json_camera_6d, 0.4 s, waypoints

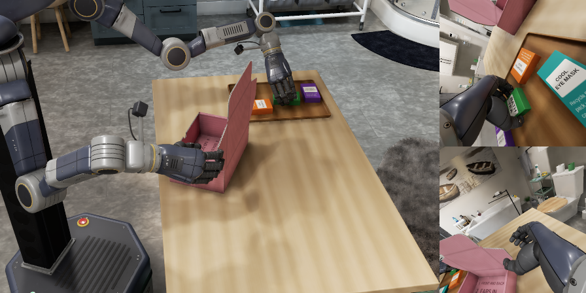R -28 10 1174, 45 -14 88, 87 31 -39, 39, tips 15 20 124, 21 74 126, 4 74 125, -13 75 122, -28 77 109. L 204 -162 1696, 40 74 54, 5 -61 79, 51, tips 15 -11 124, 21 -77 125, 4 -78 126, -13 -74 122, -28 -90 109. Base. Camera 1783, 1 -79 -61
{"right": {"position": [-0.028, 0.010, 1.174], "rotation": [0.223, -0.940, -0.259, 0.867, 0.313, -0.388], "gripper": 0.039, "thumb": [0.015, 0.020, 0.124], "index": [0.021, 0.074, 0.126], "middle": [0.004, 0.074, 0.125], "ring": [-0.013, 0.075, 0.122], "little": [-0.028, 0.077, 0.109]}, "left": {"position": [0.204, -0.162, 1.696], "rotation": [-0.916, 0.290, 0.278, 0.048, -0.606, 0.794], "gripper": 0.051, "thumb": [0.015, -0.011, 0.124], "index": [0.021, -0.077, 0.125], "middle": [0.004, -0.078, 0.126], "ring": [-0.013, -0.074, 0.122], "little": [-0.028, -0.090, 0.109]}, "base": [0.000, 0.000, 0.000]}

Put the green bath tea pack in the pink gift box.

{"right": {"position": [-0.027, 0.010, 1.174], "rotation": [0.223, -0.940, -0.259, 0.867, 0.313, -0.389], "gripper": 0.039, "thumb": [0.015, 0.019, 0.124], "index": [0.021, 0.074, 0.125], "middle": [0.004, 0.074, 0.125], "ring": [-0.013, 0.075, 0.122], "little": [-0.028, 0.076, 0.109]}, "left": {"position": [0.205, -0.164, 1.694], "rotation": [-0.916, 0.289, 0.277, 0.049, -0.607, 0.793], "gripper": 0.035, "thumb": [0.015, -0.024, 0.123], "index": [0.021, -0.070, 0.125], "middle": [0.004, -0.073, 0.125], "ring": [-0.013, -0.071, 0.122], "little": [-0.028, -0.090, 0.109]}, "base": [0.000, 0.000, 0.000]}
